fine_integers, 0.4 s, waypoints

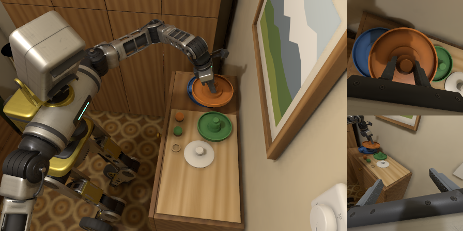R 352 -382 286, 66 71 -25, 73 -53 42, 110. L 503 309 123, 38 9 -92, 24 -97 0, 38. Base. Camera 522 -406 881, -14 57 -81, 97 26 1
35239,-38185,28585,-18694,-13821,-17634,11000,50309,30946,12255,-30092,-3682,-6104,3839,0,0,0

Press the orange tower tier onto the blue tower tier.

35241,-38200,28577,-18704,-13820,-17632,11000,48549,38601,10613,-29610,-5458,-5987,0,7,0,-2
